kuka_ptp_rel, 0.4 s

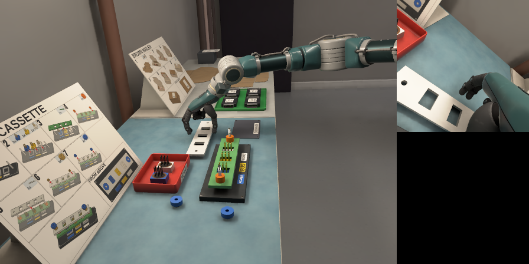R joints 75 53 -77 68 68 -53 22, 697 -365 890, 0 0 -100, 100 -7 0, 67, tips 15 6 124, 24 88 125, 6 88 125, -10 40 66, -21 39 60. Torso joints 656. Base. Camera 542 588 1325, 16 -90 -42, -99 -13 -9

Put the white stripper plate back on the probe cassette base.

PTP_REL {A1 -1.75, A2 -0.47, A3 -0.04, A4 -0.82, A5 -0.59, A6 1.86, A7 0.15}
GRIP(61.5)
SET_thumb({thumb_x -0.1, thumb_y 4.4, thumb_z 0.1})
SET_index({index_x 0.0, index_y -4.2, index_z 0.0})
SET_middle({middle_x 0.0, middle_y -3.2, middle_z 0.0})
